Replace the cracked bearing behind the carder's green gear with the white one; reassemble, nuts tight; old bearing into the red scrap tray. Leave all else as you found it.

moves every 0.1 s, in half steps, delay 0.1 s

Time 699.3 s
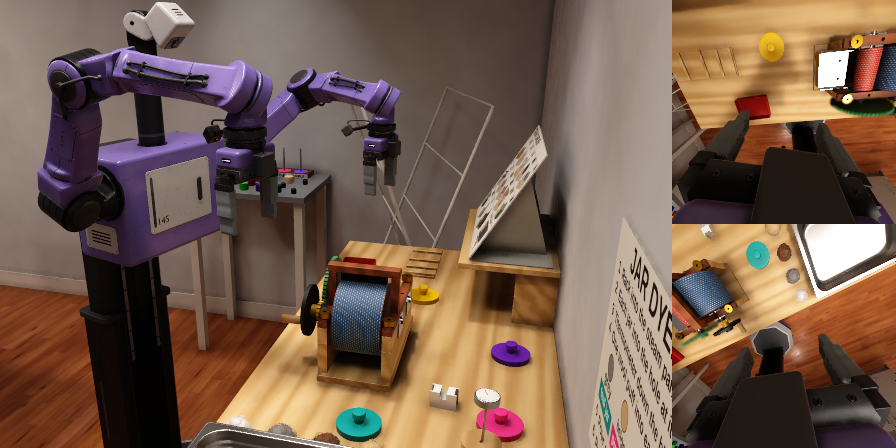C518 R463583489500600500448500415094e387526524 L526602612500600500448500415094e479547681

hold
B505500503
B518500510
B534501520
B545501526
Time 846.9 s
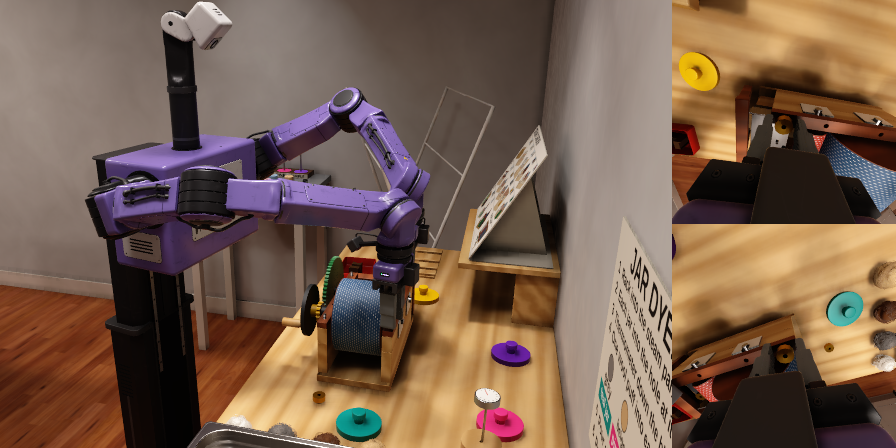C518 R526640512499600500458499409032e446571492 L539640565500600500473500404031e508556638

R495458455500478498500 L503458546e492482550
R486486424500460500500 L513488580e498494574
R500528426500458500500 L506530578e502506566
R519556455500468500500 L490554547e507514537
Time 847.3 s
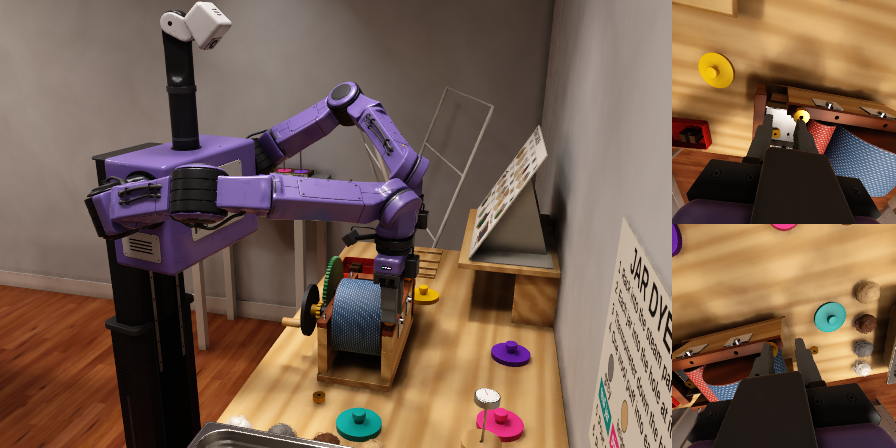C518 R525634503500600500472500404032e443570489 L539635574500600499473499404031e507553645

R526550494500482500500 L482550508
R512528517 L492528482
R469506527 L530506470
R428500524e448478452 L565498471
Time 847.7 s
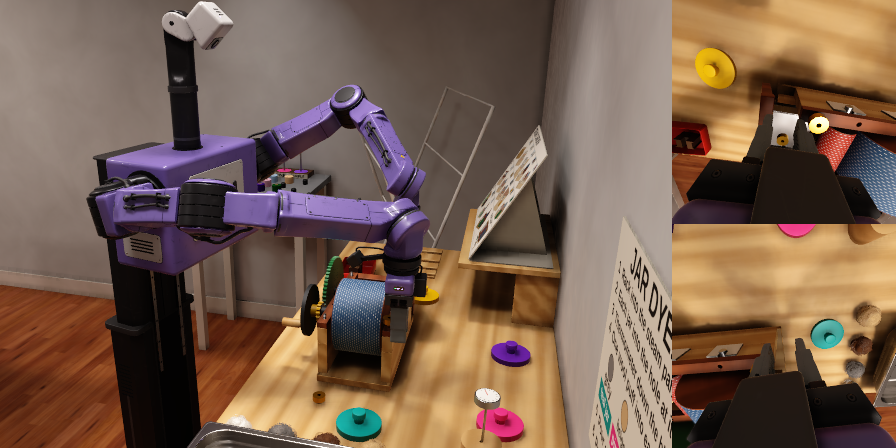C518 R527642502500600500483500402032e445575489 L539642575500600500473500404031e509556647

R430498509 L562498484
R465498500 L532498497
R526498488 L476498515
R567500486 L436500525e488478540
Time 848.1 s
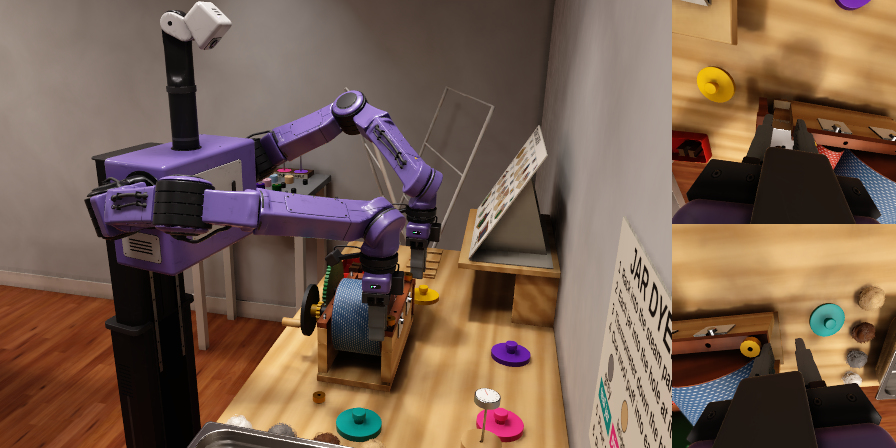C518 R519642503501600500482500402032e438572483 L546642573499600500473500404031e510559643

R565500497 L437500515
R533498510 L467500498
R473498516 L523500481
R431500514e448476452 L564500475
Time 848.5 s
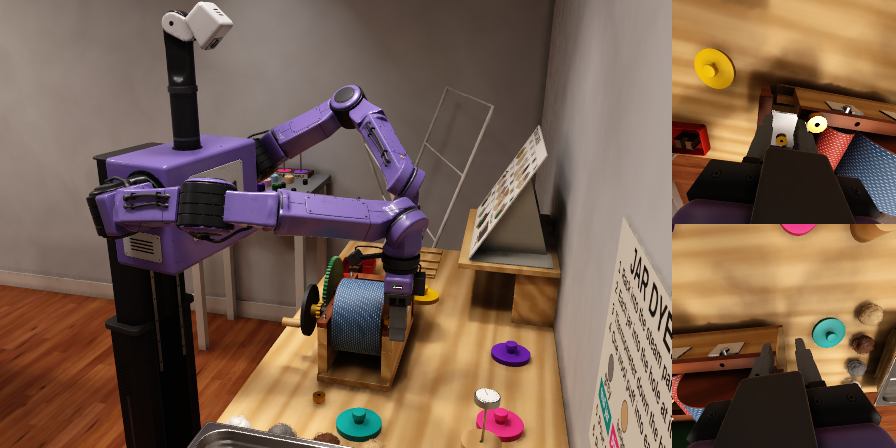C518 R528642503500600500482500402032e446575490 L538642575500600499473499404031e508555648

R430500509e448482452 L563500485
R463500499 L533500500
R525500490 L478500515
R568500484 L436500525e487474538
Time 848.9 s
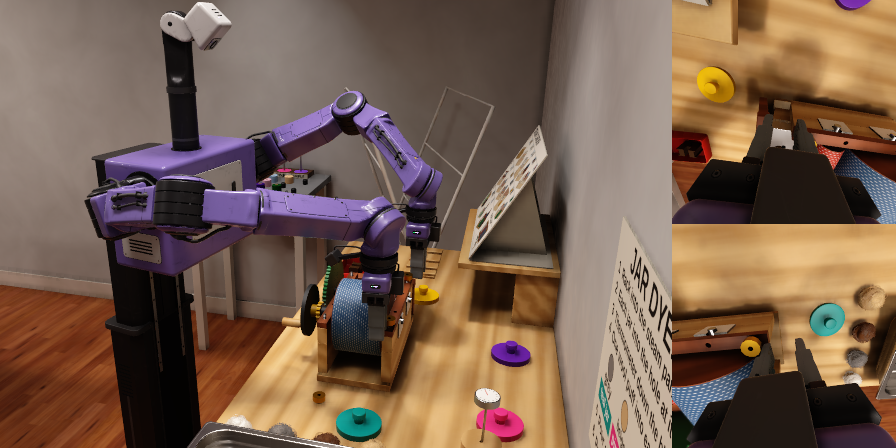C518 R519642503501600500482500402032e438572483 L546642573500600500473500404031e510559643

R566500498 L435500513e489478528
R533498508 L467500498
R473498516 L523500481
R431500514e448480450 L566500475
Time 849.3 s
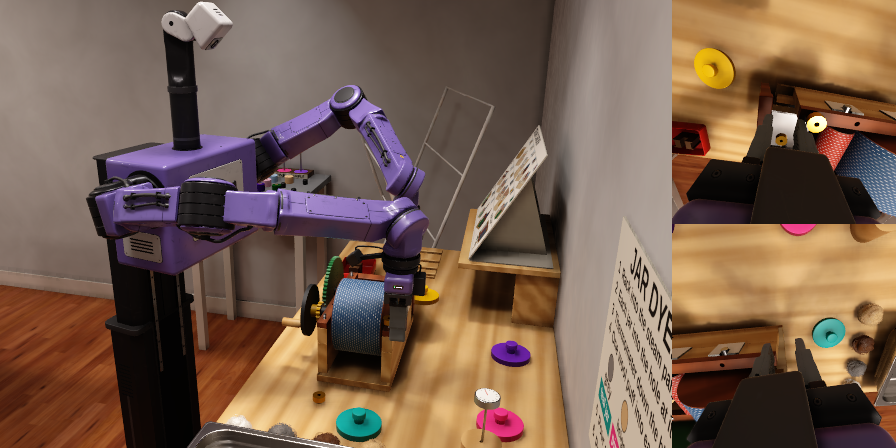C518 R528642502500600500482500402032e446575490 L538642575500600499473499404031e508555648

R429500511 L563500485
R463500501 L532500497
R526500488 L476498515
R568500484 L437500524e486474540
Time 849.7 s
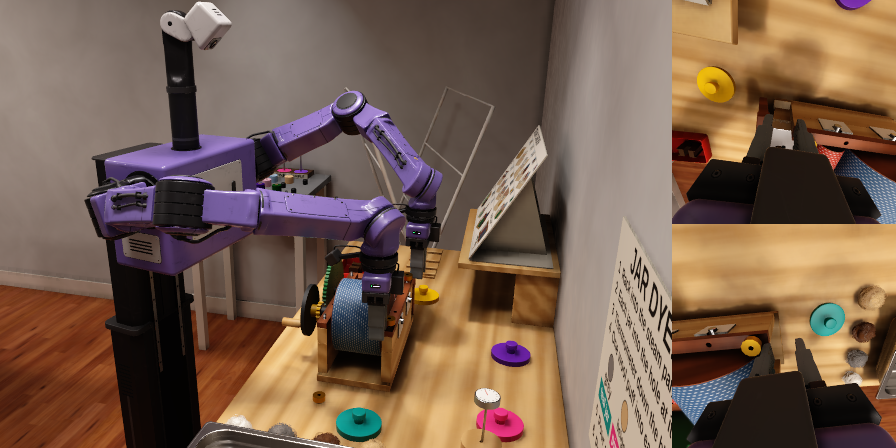C518 R519642503501600500482500402032e438572483 L546642573500600500473500404031e510559643

R567500496 L437500515e488478530
R533500510 L467500498
R473500516 L525498481
R429500513e450474453 L564500475
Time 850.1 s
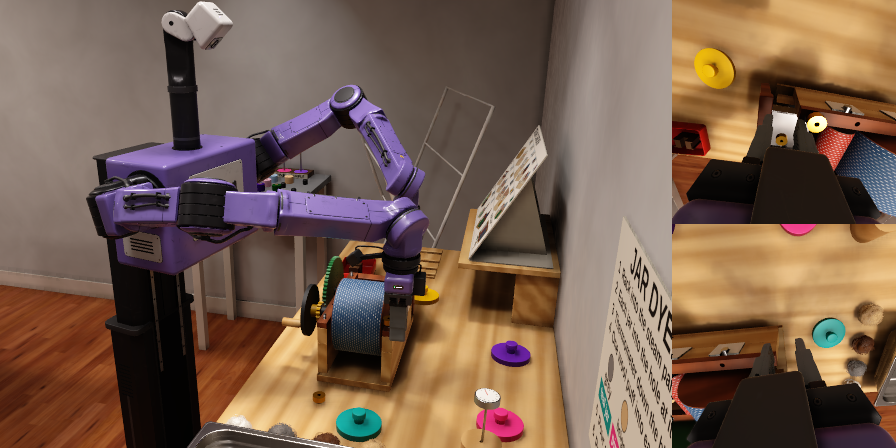C518 R528642503500600500482500402032e446575490 L538642575500600499473499404031e508555648

R428500509e448480452 L564500483
R463500499 L531500499
R526500488 L478500515
R570500484 L436500525e486474540
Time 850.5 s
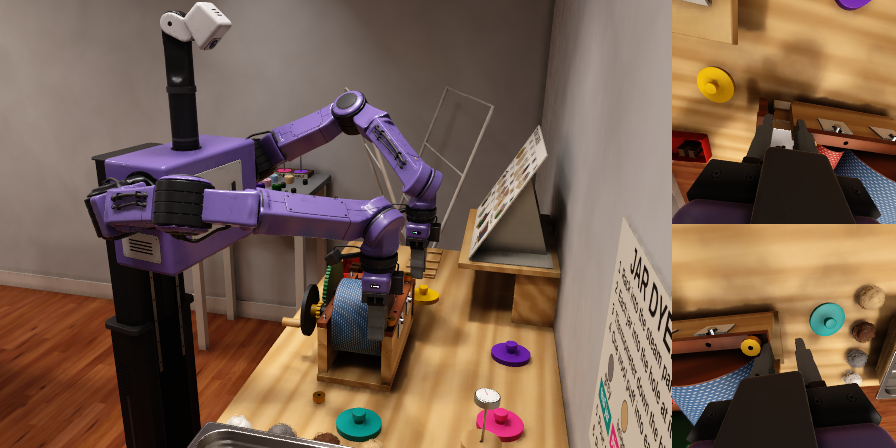C518 R519642503501600500482500402032e438572483 L546642573500600500473500404031e510559643

R566500498 L437500515e488478530
R531500508 L467500498
R473500516 L523500481
R431500514e448480450 L564500475
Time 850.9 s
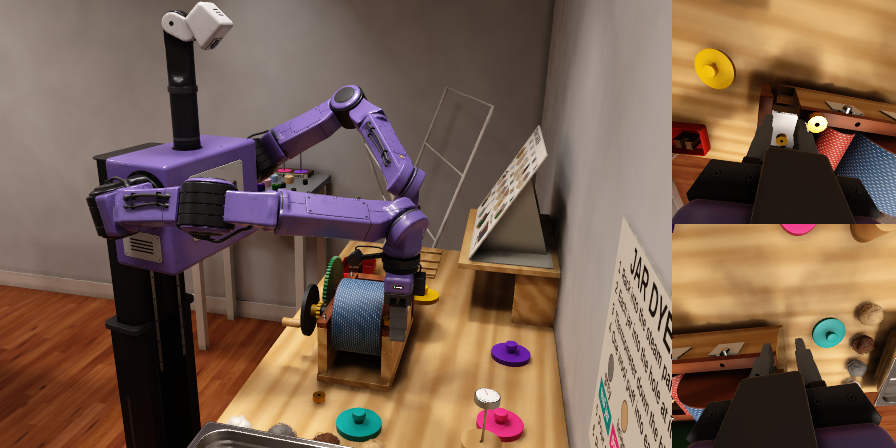C518 R528642503500600500482500402032e446575490 L538642575500600499473499404031e508555648

R430500509e448480452 L563500485
R456500502e468490471 L538500497
R484500496e488498489 L516498504
R497500495
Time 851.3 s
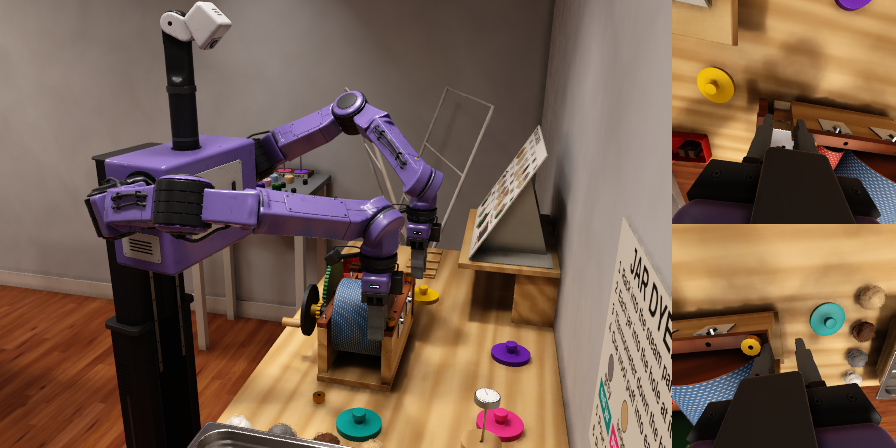C518 R518642503501600500482500402032e438572483 L547642573499600500473500404031e510559643

hold
L500500500
hold
R504500499 L493500502
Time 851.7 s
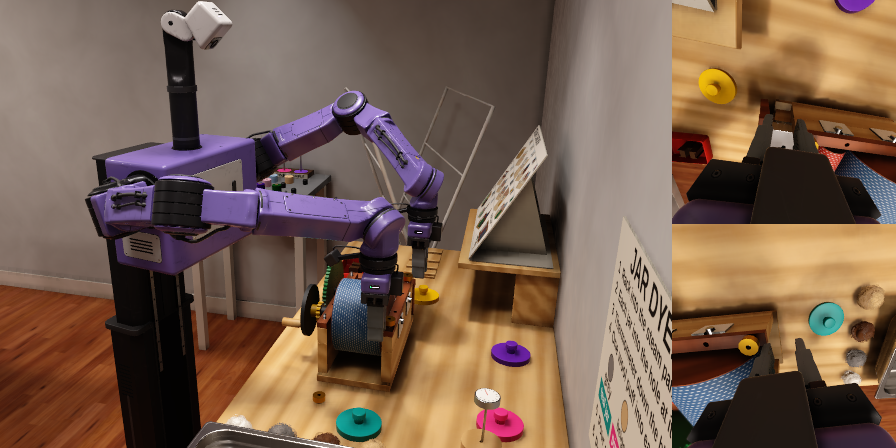C518 R518642503500600500482500402032e438572482 L547642574500600500473500404031e510559644

R538500495 L462500511
R572500491 L429500520e487476536
R567498496 L433500512e489480528
R533498508 L467500498
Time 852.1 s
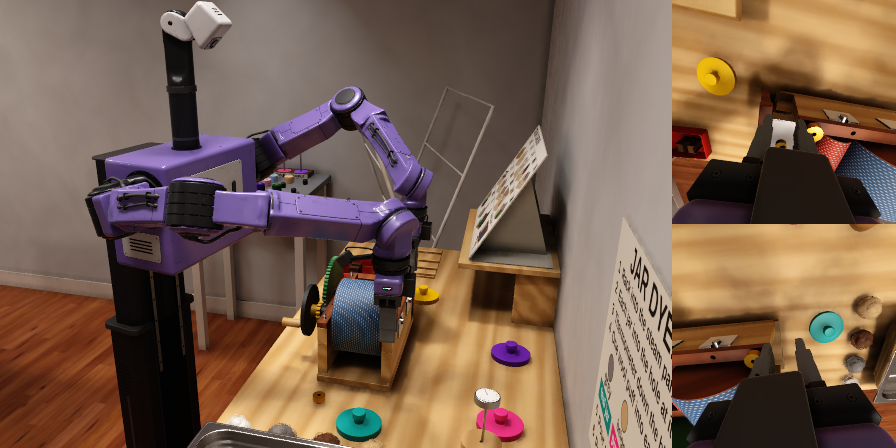C518 R525642501500600500482500402032e442574486 L540642575500600500473500404031e509556647

R473498516 L525500481
R431500514e448476452 L566500475
R430502509e448482452 L563500485
R463500499 L532500497
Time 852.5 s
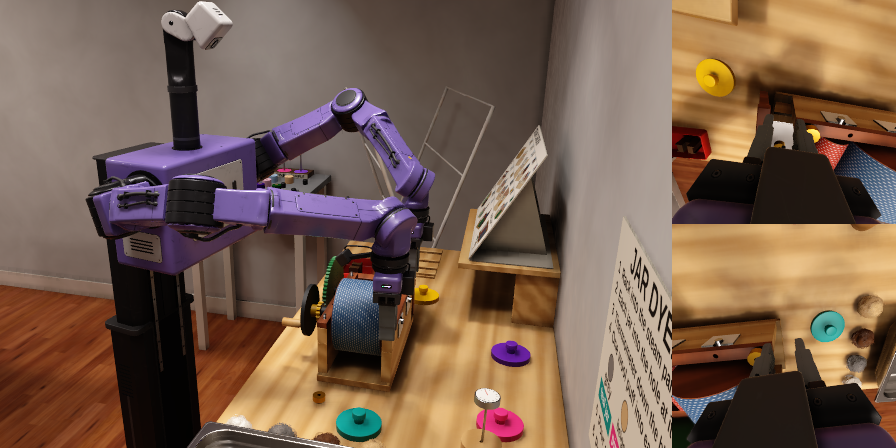C518 R521642503500600499482499402032e442573486 L544642573500600500473500404031e509557645

R525500490 L476500515
R568500484 L436500525e486474540
R567500496 L437500515e488478530
R533498508 L467500498
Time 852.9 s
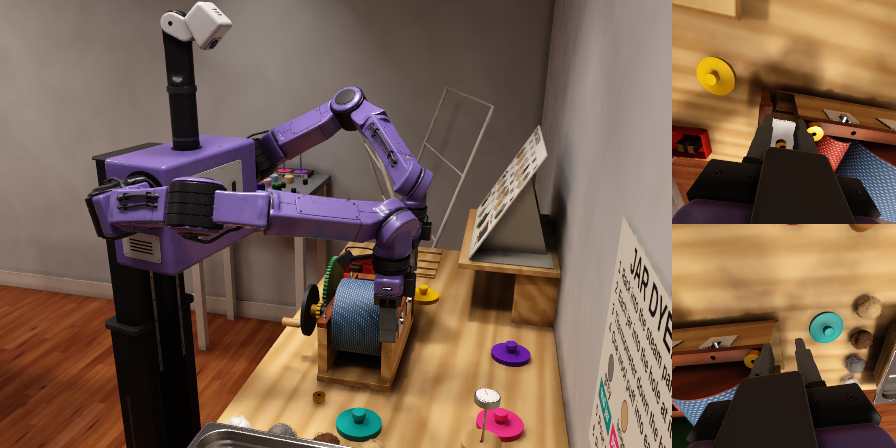C518 R525642501500600500482500402032e442574486 L540642576500600500473500404031e509557647

R473498516 L523500481
R431500514e448480450 L564500475
R429502511e448482452 L563498485
R463500501 L533498498
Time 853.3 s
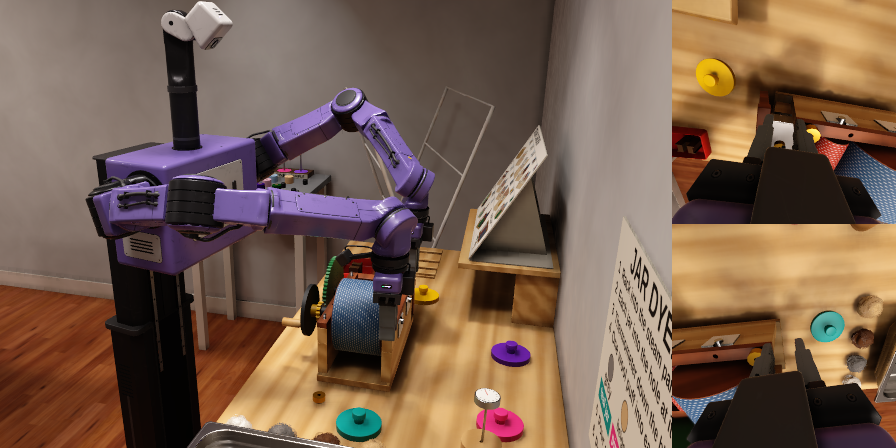C518 R520642503501600499482500402032e439573484 L545642573499600500473500404031e510558644

R523500489 L478498513
R568500484 L437500524e487476538
R565500495 L437500515e488478530
R533500508 L467500500
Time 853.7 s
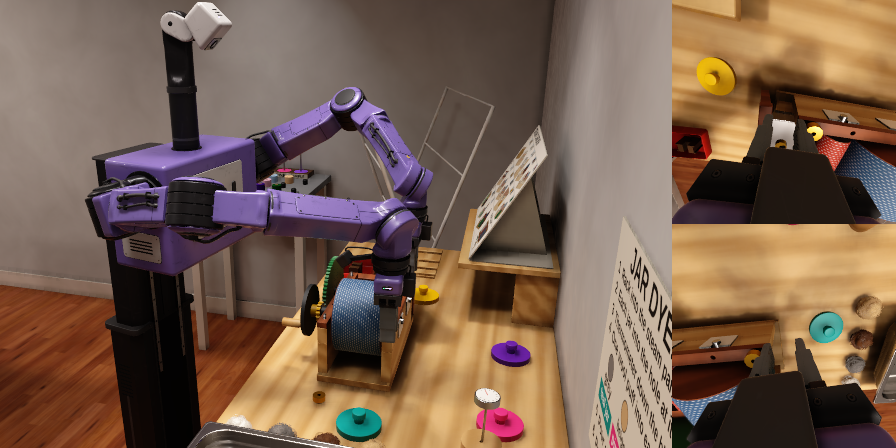C518 R525642501500600500482500402032e442574486 L540642575500600500473500404031e509557646

R473498516 L523500481
R431500514e450476453 L564500475
R430500509e448482452 L564500483
R463500501 L532500497
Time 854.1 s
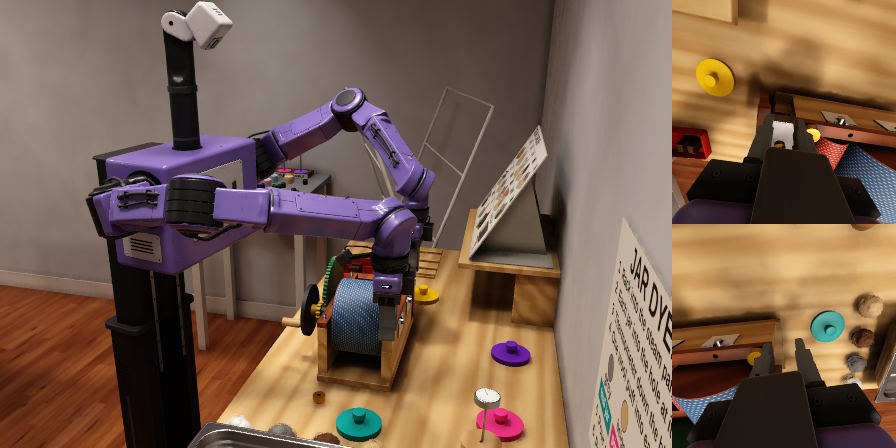C518 R521642503501600499482499402032e442573486 L544642573499600500472500404030e509557645

R524500487 L476500515
R568500484 L436500525e488476540
R567500496 L437500515
R533500510 L467500498
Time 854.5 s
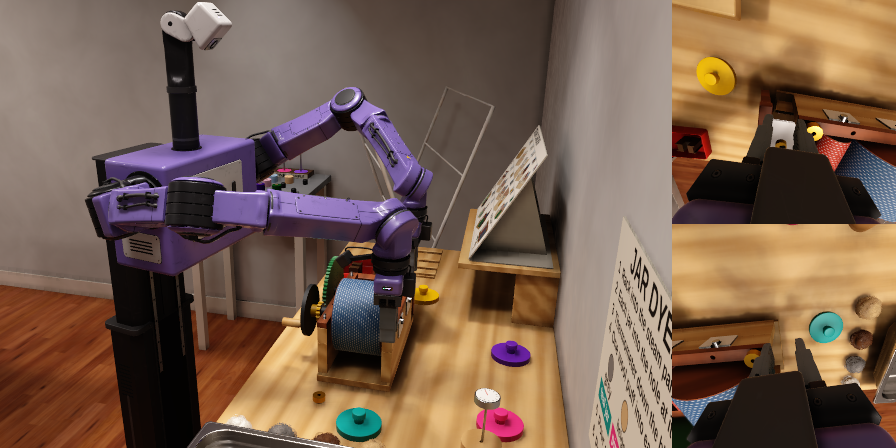C518 R525642501500600500482500402032e442574486 L540642576500600500473500404031e509557647

R473500516 L525500481
R431500514e450476453 L564500475
R430500509e448482452 L564500483
R461500501 L533500498
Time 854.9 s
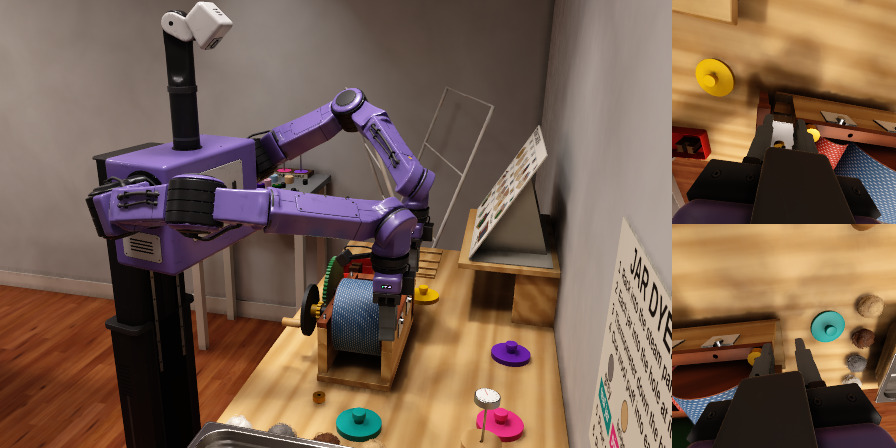C518 R521642503500600499482499402032e442573486 L544642573500600500472500404031e509557645

R513500491 L489498512
R546500489 L458500519
R544500498 L458500510
R521498507 L478500497
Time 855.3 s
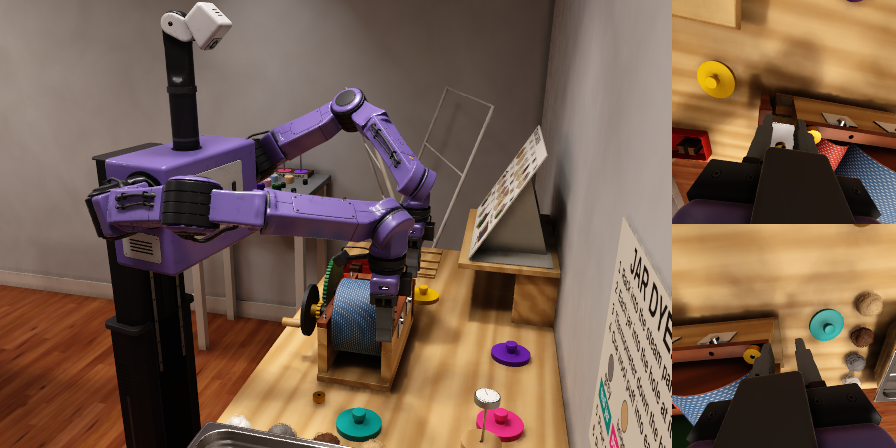C518 R523642502500600500482500402032e441573485 L542642575500600500473500404031e509557646

R481498512 L516498485e508512485
R454500511 L542498481e512522476
R453500507 L542500490e510520484
R476500498 L523500499
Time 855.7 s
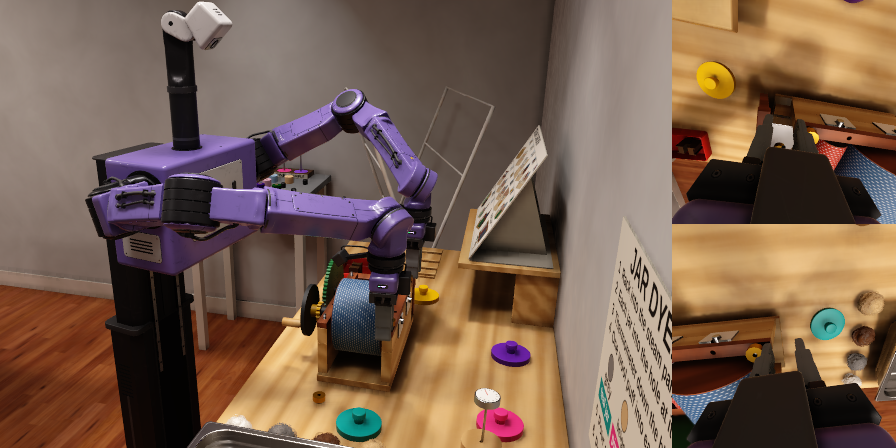C518 R520642503500600499482500402032e441572485 L545642573500600500472500404031e510558645

R515500489 L485500513
R546498489e535520527 L456500518
R544500498 L456500510
R523500508 L478500497
